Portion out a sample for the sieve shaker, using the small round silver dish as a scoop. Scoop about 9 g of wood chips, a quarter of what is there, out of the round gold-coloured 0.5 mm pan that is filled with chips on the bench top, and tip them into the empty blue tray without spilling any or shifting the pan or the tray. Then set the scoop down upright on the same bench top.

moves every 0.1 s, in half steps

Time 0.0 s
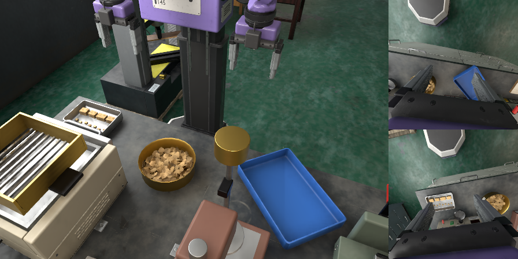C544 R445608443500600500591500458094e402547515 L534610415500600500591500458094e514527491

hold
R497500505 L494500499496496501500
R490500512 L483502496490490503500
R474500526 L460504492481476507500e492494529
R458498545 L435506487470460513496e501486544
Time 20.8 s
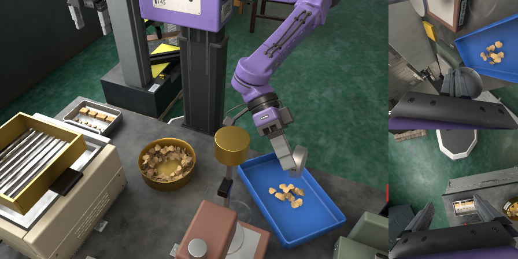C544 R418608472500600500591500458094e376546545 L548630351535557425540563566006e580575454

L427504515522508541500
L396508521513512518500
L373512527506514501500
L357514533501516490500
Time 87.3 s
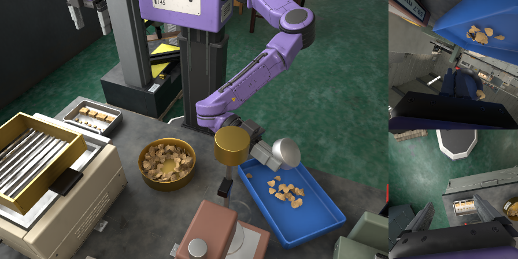C544 R417608472500600500591500458094e376546545 L546638359570516430565525571008e567598446

L500498502
hold
hold
hold
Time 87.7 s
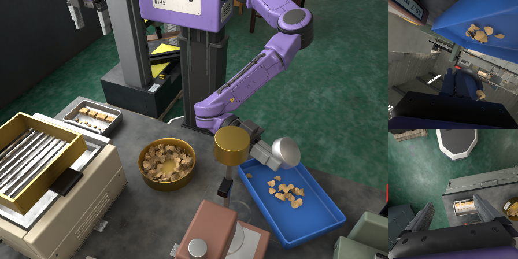C544 R418608472500600500591500458094e376546545 L546638359572514432565523573008e566598446

L500500500499500510500
L498498500499504520500
L498496500500514538500
L494492503500522553500
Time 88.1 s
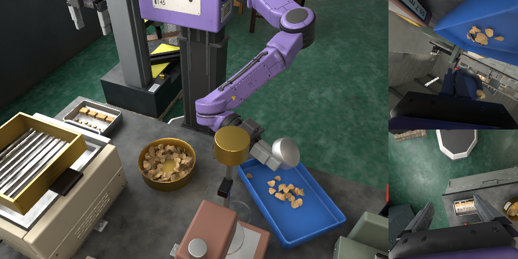C544 R417608472500600500591500458094e376546545 L545638359569520430564528571008e569597447

L497488505498528571500
L495484505500530585500
L499484504506524592500
L498484502514518595500e582492563
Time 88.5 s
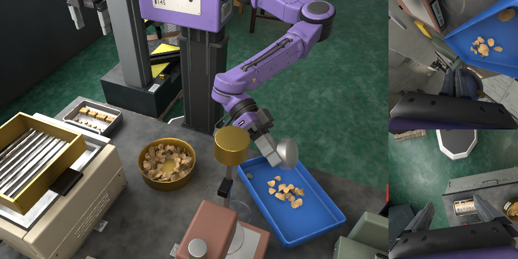C544 R418608472500600500591500458094e376546545 L545636360549540423559549564008e583596455

L488488502523510588500
L474492502530504576500
L446496502526502555500
L416500506521502535500
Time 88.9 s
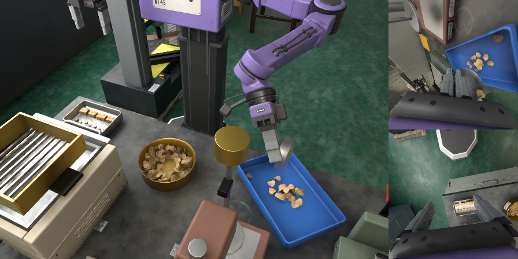C544 R418608472500600500591500458094e376546545 L542635360519568429534564569008e590595460

L384504509512504512500
L363504514504504497500
L349504516498504486500e404510437
L345506517495502482500
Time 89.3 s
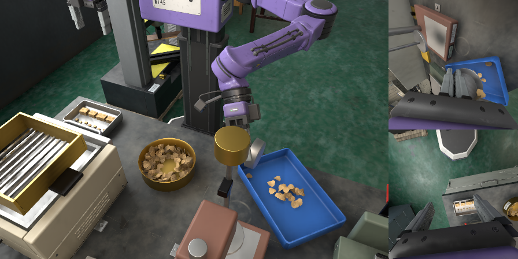C544 R418608472500600500591500458094e376546545 L523636362515571432533561572008e580595452

L347508517495502481500
L353510516495502482497
L359514515493502483500
L369516515494502485500
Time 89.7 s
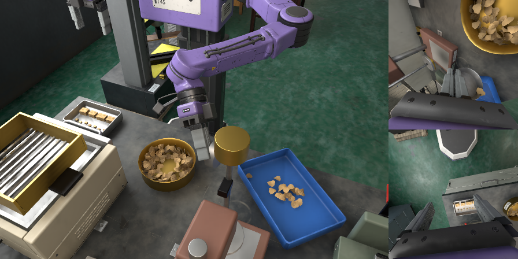C544 R418608472500600500591500458094e376546545 L500637364521568430540559570006e561595444

L383518513494502485500
L400518511496500488500e399506487
L425514509497500490500e420510494
L447510508
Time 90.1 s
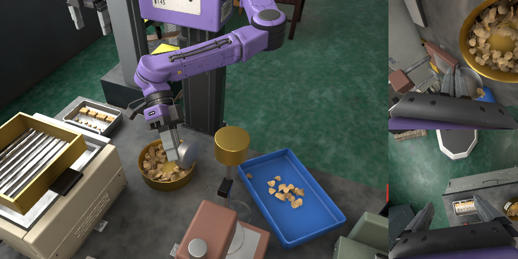C544 R417608472500600500591500458094e376546545 L483640366526565428544558568006e545596441

L470506504
L486504502500502498500
hold
hold
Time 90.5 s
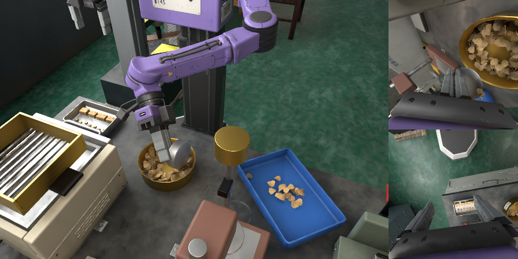C544 R418608472500600500591500458094e376546545 L480641367527564428545558568006e541597441

hold
L499504504495496493500
L497510507490494487500
L495524507485494482500
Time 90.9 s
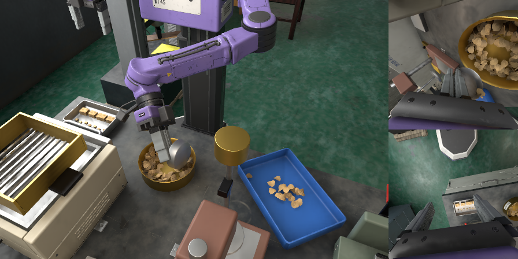C544 R418608472500600500591500458094e376546545 L479641367529562427546558567006e539597441

L493536507485496482500
L491546507487498484500
L491546507490500487500
L491544507493500495500
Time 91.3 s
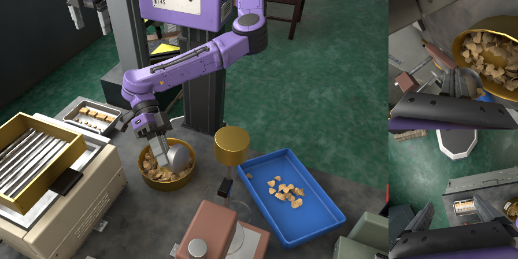C544 R417608472500600500591500458094e376546545 L478647368535554424550558564006e534599442

L489536510497502505500
L482528513500502514500
L473520520501504522500
L465510525500504526500
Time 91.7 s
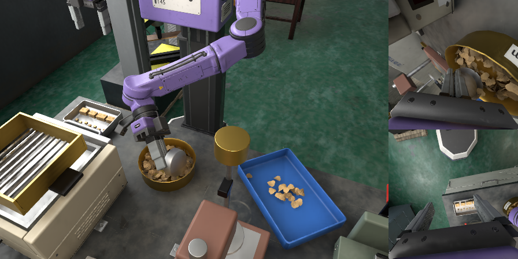C544 R418608472500600500591500458094e376546545 L476652370532554422548561563006e533601442

L460504530496504529500
L460496532485504533500e520518501
L464490530473506536500e531520502
L474486526463506538500e537524503
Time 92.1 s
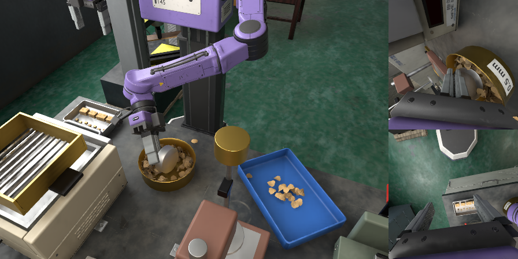C544 R417608472500600500591500458094e376546545 L470652375522554418539572558006e536604442

L483486521463506534500
L484494515484504516500
L485502508510500497500
L484508504525498488500
